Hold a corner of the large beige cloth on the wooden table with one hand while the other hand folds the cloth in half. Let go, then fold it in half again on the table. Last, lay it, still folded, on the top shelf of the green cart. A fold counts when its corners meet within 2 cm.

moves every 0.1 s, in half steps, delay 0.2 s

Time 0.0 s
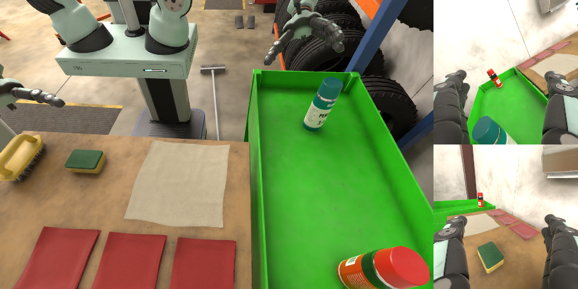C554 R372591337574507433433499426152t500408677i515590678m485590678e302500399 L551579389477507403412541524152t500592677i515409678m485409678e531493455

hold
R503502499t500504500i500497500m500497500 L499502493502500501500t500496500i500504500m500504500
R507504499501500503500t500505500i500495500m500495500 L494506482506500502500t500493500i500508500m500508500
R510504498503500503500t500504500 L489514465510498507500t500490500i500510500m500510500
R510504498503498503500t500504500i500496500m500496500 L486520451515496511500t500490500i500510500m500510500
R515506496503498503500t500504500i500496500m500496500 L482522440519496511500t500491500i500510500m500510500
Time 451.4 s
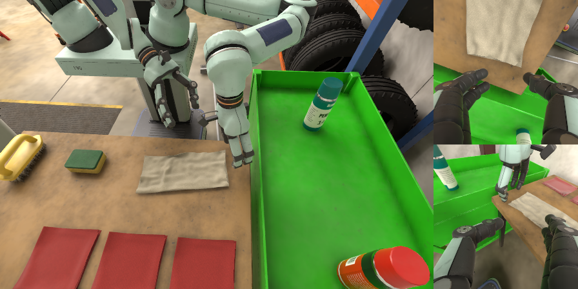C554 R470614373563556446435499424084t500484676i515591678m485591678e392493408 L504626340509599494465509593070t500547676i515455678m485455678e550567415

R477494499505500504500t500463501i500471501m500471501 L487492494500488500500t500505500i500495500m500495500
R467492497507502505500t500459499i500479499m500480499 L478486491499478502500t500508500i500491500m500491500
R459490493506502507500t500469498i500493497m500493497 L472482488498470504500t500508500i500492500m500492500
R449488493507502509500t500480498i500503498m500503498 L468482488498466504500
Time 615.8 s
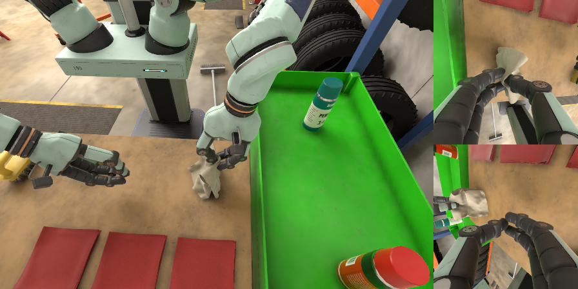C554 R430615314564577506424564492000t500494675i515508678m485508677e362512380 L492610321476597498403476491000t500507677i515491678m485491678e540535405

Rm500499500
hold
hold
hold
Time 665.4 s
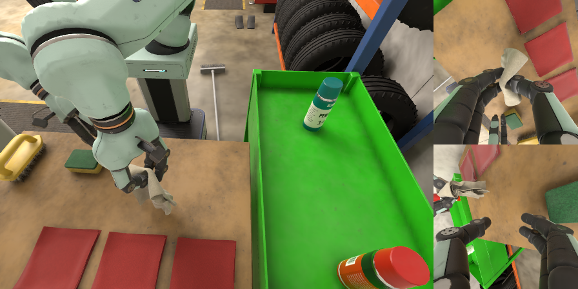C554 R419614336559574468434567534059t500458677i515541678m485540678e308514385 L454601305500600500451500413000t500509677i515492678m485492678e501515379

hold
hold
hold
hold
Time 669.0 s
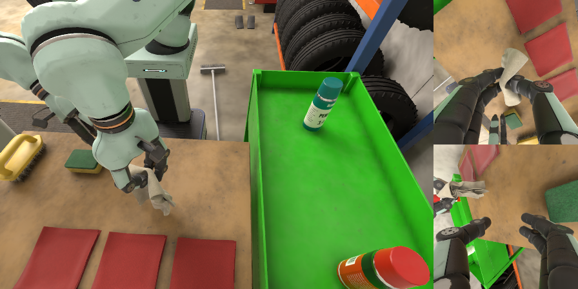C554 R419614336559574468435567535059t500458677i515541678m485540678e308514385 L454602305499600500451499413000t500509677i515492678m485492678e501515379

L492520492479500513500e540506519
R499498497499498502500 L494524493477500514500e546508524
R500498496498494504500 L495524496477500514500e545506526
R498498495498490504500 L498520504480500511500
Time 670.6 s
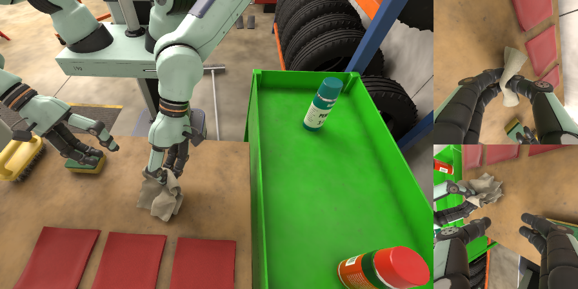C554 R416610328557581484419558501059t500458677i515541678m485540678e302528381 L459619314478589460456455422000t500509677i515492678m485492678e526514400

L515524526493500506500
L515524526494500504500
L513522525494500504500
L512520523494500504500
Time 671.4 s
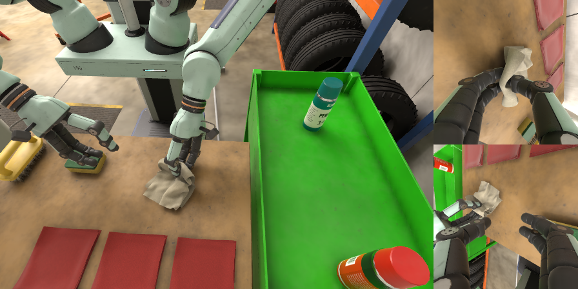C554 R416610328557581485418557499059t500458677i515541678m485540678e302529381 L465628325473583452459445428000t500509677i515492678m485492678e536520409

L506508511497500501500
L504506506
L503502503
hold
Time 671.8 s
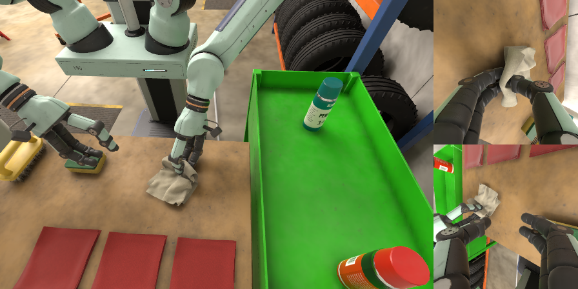C554 R416610328557581485418557499059t500458677i515541678m485540678e302529381 L466631328471582450460443429000t500509677i515492678m485492678e539523412

hold
hold
hold
hold
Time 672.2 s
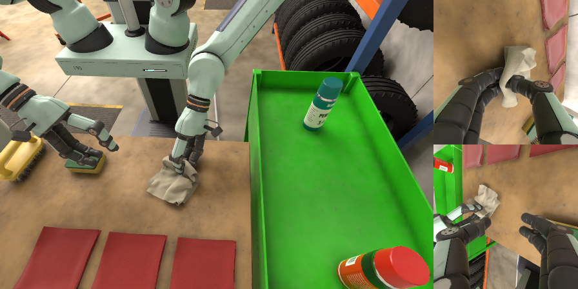C554 R416610328557581485418557499059t500458677i515541678m485540678e302529381 L467631328471582450460443429000t500509677i515492678m485492678e540524412

hold
hold
hold
hold
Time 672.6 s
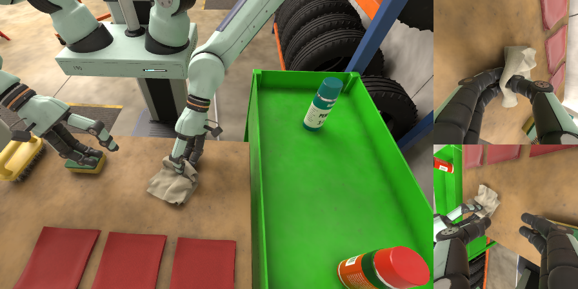C554 R416610328557581485418557499059t500458677i515541678m485540678e302529381 L467631328471582450460443429000t500509677i515492678m485492678e540524412

hold
hold
hold
hold
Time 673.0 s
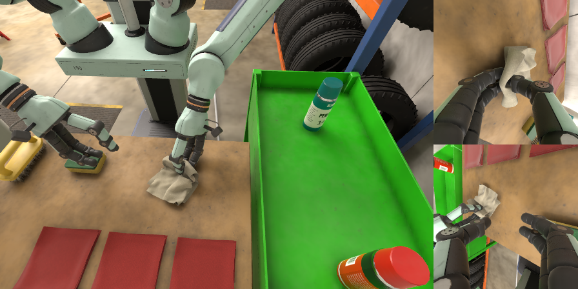C554 R416610328557581485418557499059t500458677i515541678m485540678e302529381 L467631328471582450460443429000t500509677i515492678m485492678e540524412

hold
hold
hold
hold
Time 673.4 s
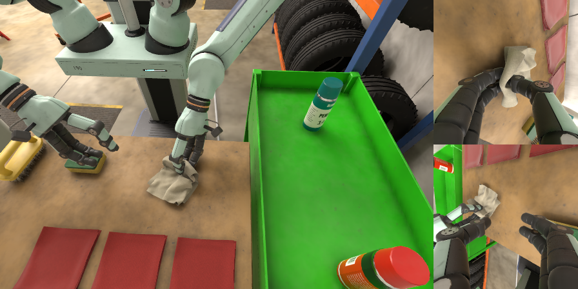C554 R416610328557581485418557499059t500458677i515541678m485540678e302529381 L467631328471582450460443429000t500509677i515492678m485492678e540524412

hold
hold
hold
hold
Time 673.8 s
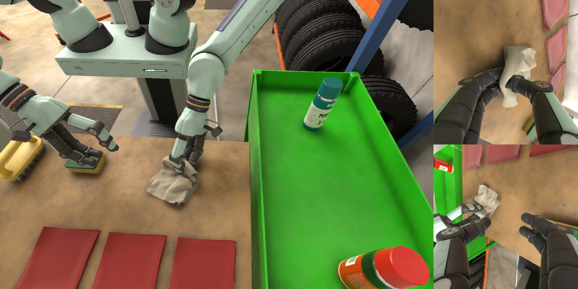C554 R416610328557581485418557499059t500458677i515541678m485540678e302529381 L467631328471582450460443429000t500509677i515492678m485492678e540524412

hold
hold
hold
hold
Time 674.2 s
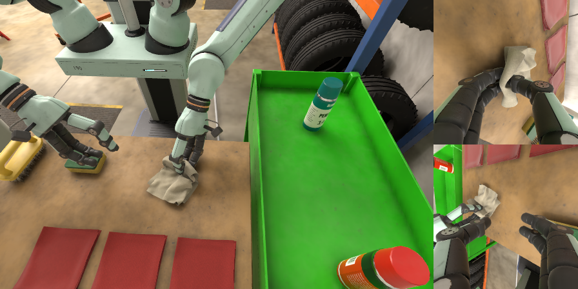C554 R416610328557581485418557499059t500458677i515541678m485540678e302529381 L467631328471582450460443429000t500509677i515492678m485492678e540524412

hold
hold
hold
hold
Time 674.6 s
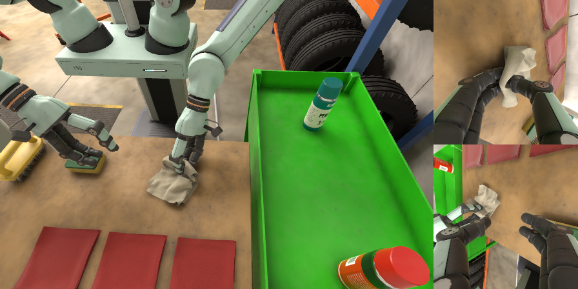C554 R416610328557581485418557499059t500458677i515541678m485540678e302529381 L467631328471582450460443429000t500509677i515492678m485492678e540524412

hold
hold
hold
hold
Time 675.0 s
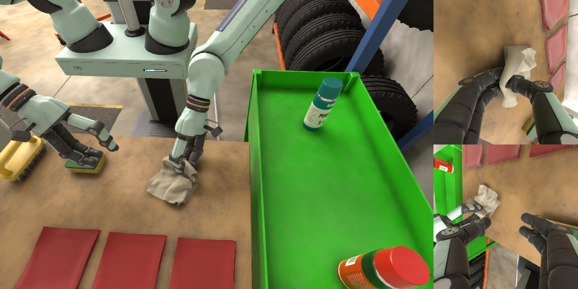C554 R416610328557581485418557499059t500458677i515541678m485540678e302529381 L467631328471582450460443429000t500509677i515492678m485492678e540524412

hold
hold
hold
hold
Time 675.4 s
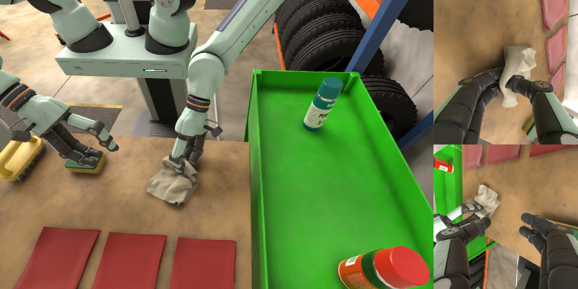C554 R416610328557581485418557499059t500458677i515541678m485540678e302529381 L467631328471582450460443429000t500509677i515492678m485492678e540524412

L499498497t500477487i500517491m500517491
L498496495t500499495i500498497m500498497
L498496495t500521500i500479500m500479500
L497496497t500527501i500475501m500476501
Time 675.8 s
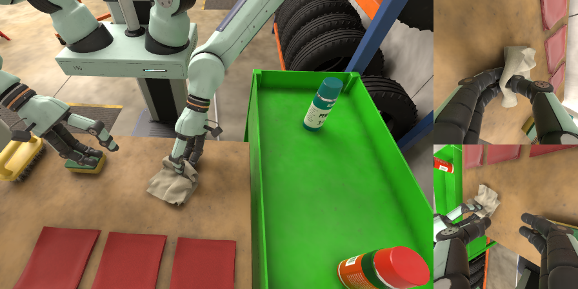C554 R416610328557581485418557499059t500458677i515541678m485540678e302529381 L466631327471582450460443429000t500509676i515491678m485491678e540523412

L497496497t500526502i500476502m500476501
L499498497t500512500i500484501m500483501
L500502496i500486501m500486501
L499502497i500487501m500487501
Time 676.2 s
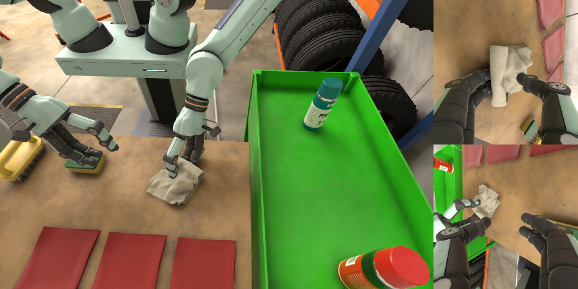C554 R416610328557581485418557499059t500458677i515541678m485540678e302529381 L466629326471582450460443429037t500533677i515474677m485474677e539522412

L499502497i500487502m500488502
L501502498m500489502
L502502501i500489502m500490502
L505500504
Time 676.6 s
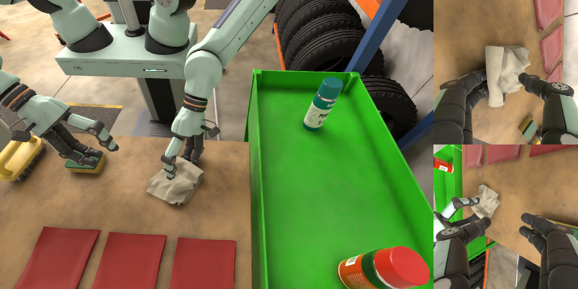C554 R416610328557581485418558499059t500458677i515541678m485540678e302529381 L465628325471582450460443429049t500537676i515466677m485465677e538521411

L507492509i500491502m500491502e507498514
L508486512m500493501e505490519
L509482515i500496501e499480522
L508476517i500504500m500504500e496470524
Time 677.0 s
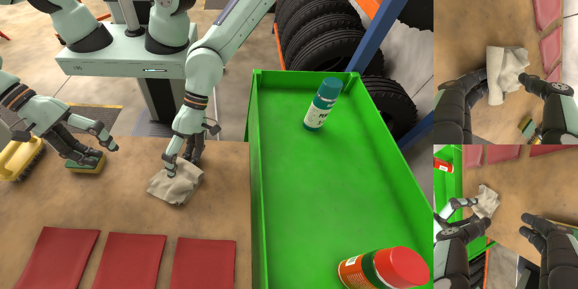C554 R416610328557581485418558499059t500458677i515541678m485540678e302529381 L466627326472582451460443428057t500537676i515458679m485458679e538520412

L510474522i500507499m500507499e494464528
R500500500 L514476528i500507499m500507499e492460534
L517476531i500505499m500505499e491458537
L519474532500500500500e485454539
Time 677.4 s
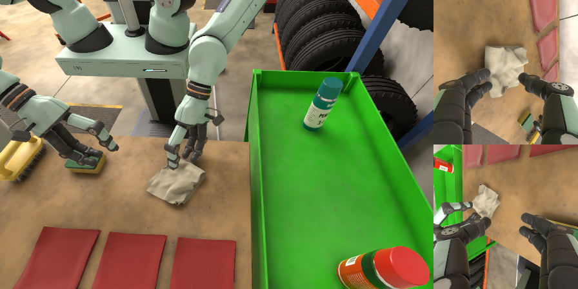C554 R416610328557581485418558499059t500458677i515541678m485540678e302529381 L468622330472582450460443429054t500537676i515461679m485461678e537514417

L521472527501500498500
L524472521505500498500
L521474511508500497500e464448517
L519476502509500495500
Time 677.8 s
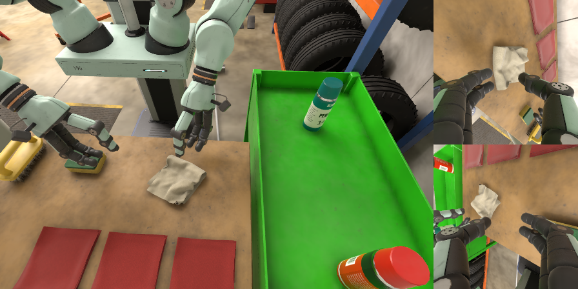C554 R416610328557581485418558499059t500458677i515541678m485540678e302529381 L472616337472582451459443428050t500537676i515464678m485464678e534504425

L518482499509500495500
L521478496509500493500
L526472496514500493500
L527468494514500493500
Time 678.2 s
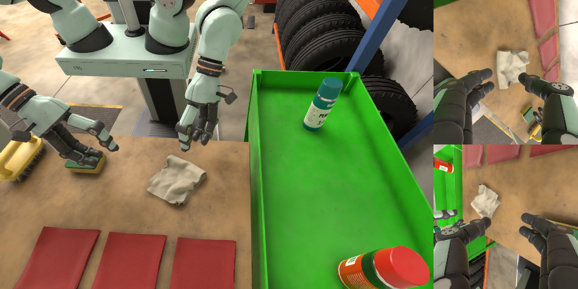C554 R416610328557581485418557499059t500458677i515541678m485540678e302529381 L477611337475586456458449425050t500537676i515464678m485464678e528496428

L521476496511500494500
L512486497509500495500
L504494500
hold
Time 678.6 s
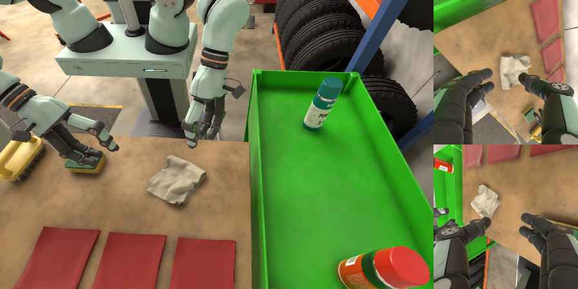C554 R416610328557581485418557499059t500458677i515541678m485540678e302529381 L481606337479590463456457421050t500537676i515464678m485464678e529496430

hold
R503500499497494501500
R507502494494488499500
R510506491488482497500
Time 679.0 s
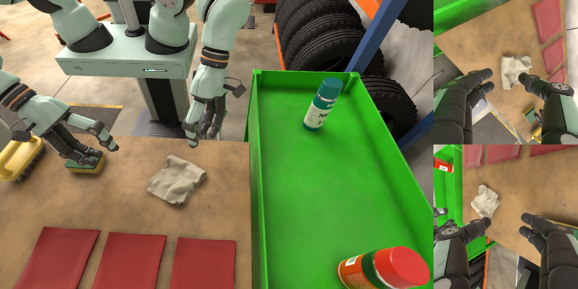C554 R416610328557581485418557499059t500458677i515541678m485540678e302529381 L482605337480591465455459420050t500537676i515464678m485464678e529496430

R514506488484476497500
R516506487482472497500
R517508486482470497500
R517508486482470497500
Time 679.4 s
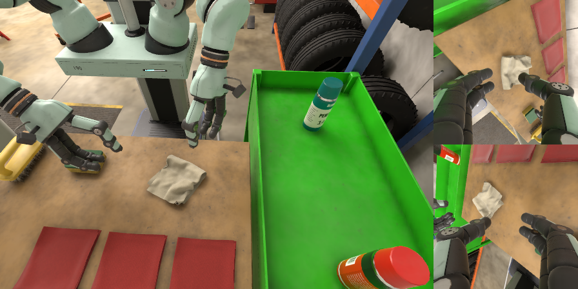C554 R418611326560579487420557481059t500458677i515541678m485540678e302535379 L482605337480591465455459420050t500537676i515464678m485464678e529496430

R518508488482470497500
R518508488482470497500
R519508486482470497500
R517506486482470497500
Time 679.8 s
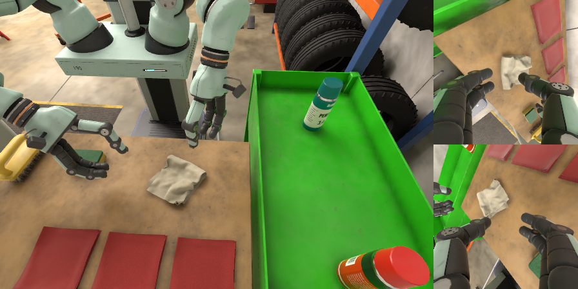C554 R422613323564576490429555457059t500458677i515541678m485540678e302546376 L482605337480591465455459420050t500537676i515464678m485464678e529496430

R517508486482470497500
R519506486482470497500
R519508486482470497500
R519508486480470496500
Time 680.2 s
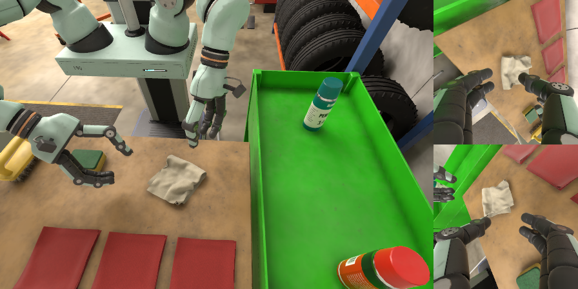C554 R426614320568573496442549435059t500458677i515541678m485540678e305557373 L482605337480591465455459420050t500537676i515464678m485464678e529496430

R519506486480470496500
R519506486482470497500
R519508486482470497500
R519508486482470497500
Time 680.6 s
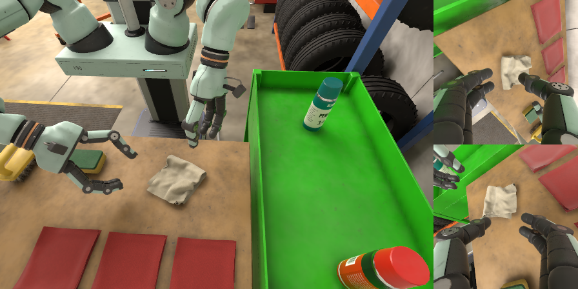C554 R430615318570571501461541417059t500458677i515541678m485540678e310566371 L482605337480591465455459420050t500537676i515464678m485464678e529496430

R519506486482470497500
R519506486481470498500
R519508486481470498500
R521510487484474497500
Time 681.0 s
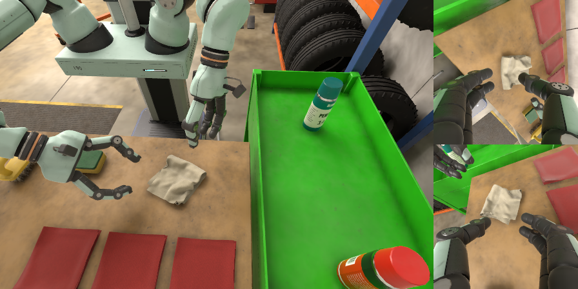C554 R434617315571570507479531407059t500458677i515541678m485540678e318572369 L482605337480591465455459420050t500537676i515464678m485464678e529496430

R521516492488480497500
R524524495492488499500
R525528498496494500500
R526532500
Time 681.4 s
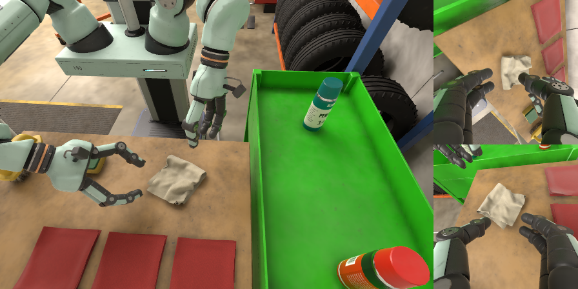C554 R438619313571570513498520402059t500458677i515541678m485540678e327576367 L482605337480591465455459420050t500537676i515464678m485464678e529496430

R525532502
R519526506
R513516510
R505506513498500499500e492512503
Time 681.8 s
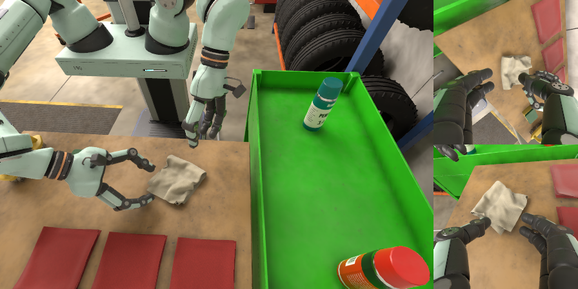C554 R444627313570570514501519402059t500458677i515541678m485540678e333579367 L482605337480591465455459420050t500537676i515464678m485464678e529496430

R500502515e488512503
R497502516
R497502516
R499502517
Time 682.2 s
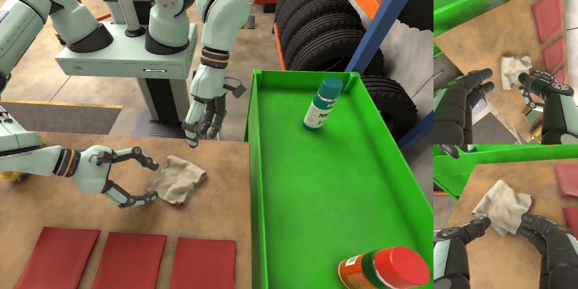C554 R445628315570570513501517402059t500458677i515541678m485540678e332582367 L482605337480591465455459420050t500537676i515464678m485464678e529496430

R499502517
R499502517
R498502514
R500502511
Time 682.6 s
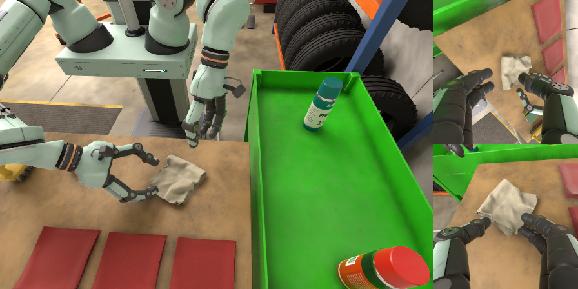C554 R445628319570570513501517401060t500458677i515541678m485541678e329582368 L482605337480591465455459420050t500537676i515464678m485464678e529496430

R499502508
hold
hold
hold
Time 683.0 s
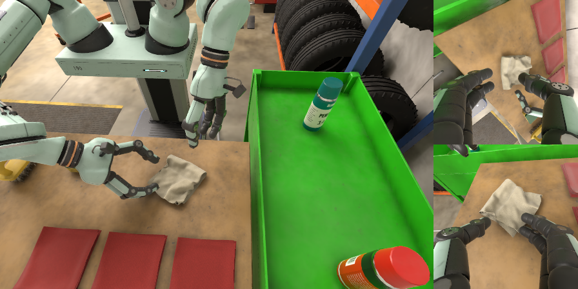C554 R445628321570570513501517401060t500458677i515541678m485541678e327582368 L482605337480591465455459420050t500537676i515464678m485464678e529496430

R499502502
R497502503
R493502506
R491502507
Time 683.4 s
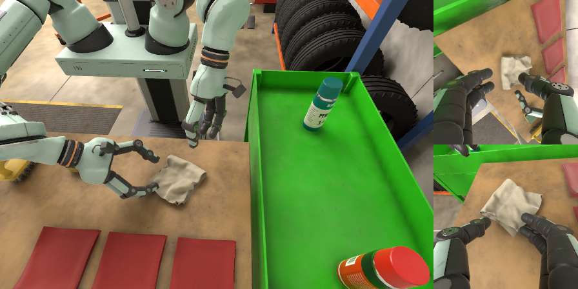C554 R445628322570570513501517402060t500458677i515541678m485541678e327582368 L482605337480591465455459420050t500537676i515464678m485464678e529496430

R490502509
R490500509
R489496504
R489492500
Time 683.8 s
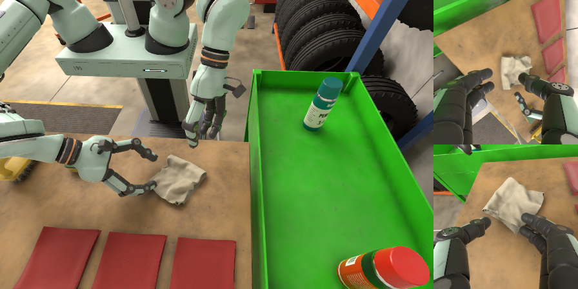C554 R443628323570570513501517402060t500458677i515541678m485541678e324582369 L482605337480591465455459420050t500537676i515464678m485464678e529496430

R489486495
R488480493
R482470490
R477464488
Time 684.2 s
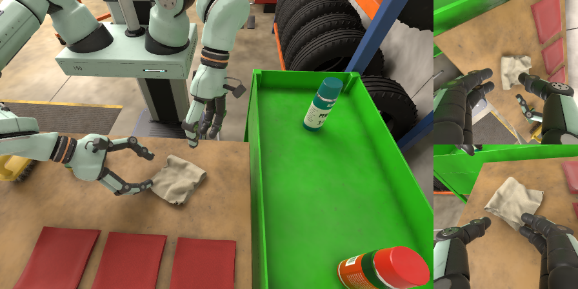C554 R441626323570570513501518402060t500458677i515541678m485541678e322581369 L482605337480591465455459420050t500537676i515464678m485464678e529496430

R473460486
R475462487
R480470491
R487480494
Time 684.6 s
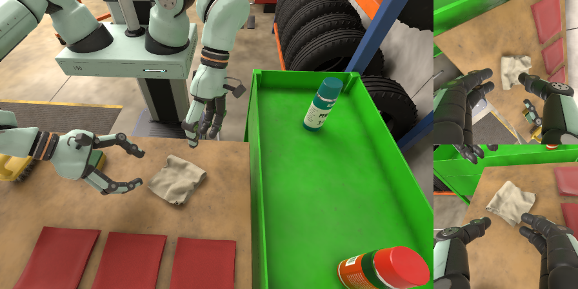C554 R436619321570570513501518402060t500458677i515541678m485540678e320577369 L482605337480591465455459420050t500537676i515464678m485464678e529496430

hold
R498496499
R500500500
hold
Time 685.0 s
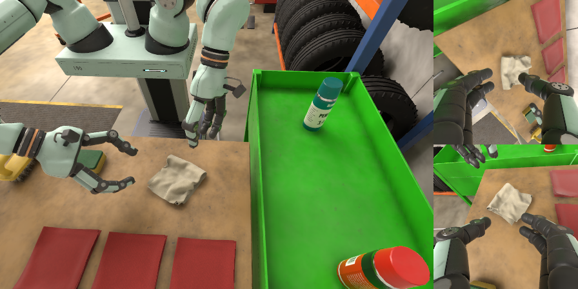C554 R433615319570570513501518402060t500458677i515541678m485540678e318574369 L482605337480591465455459420050t500537676i515464678m485464678e529496430

R502502501
R506506501
R512512498
R519522495
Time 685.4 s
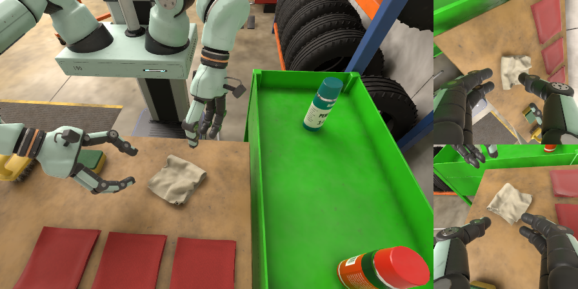C554 R434615319570570513501518402060t500458677i515541678m485540678e319574369 L482605337480591465455459420050t500537676i515464678m485464678e529496430

R529532493
R533536494
R532534496
R522528499
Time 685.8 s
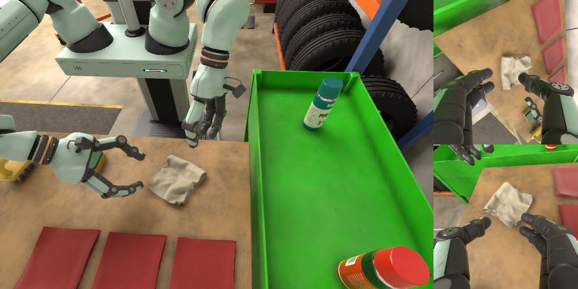C554 R438620318570570514501518402060t500458677i515541678m485540678e323576368 L482605337480591465455459420050t500537676i515464678m485464678e529496430

R516524503
R512518507
R509514510
R505508513
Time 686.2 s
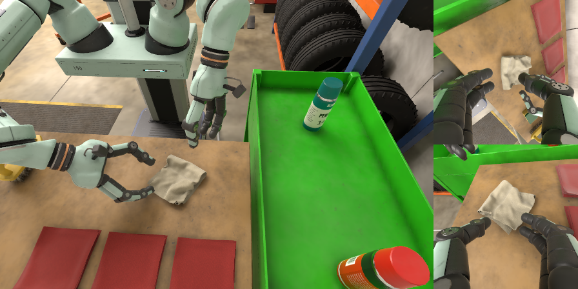C554 R443626318570570514501518402060t500458677i515541678m485540678e328580368 L482605337480591465455459420050t500537676i515464678m485464678e529496430

R503504514
R500500515
R500500515
R501500513e495508502
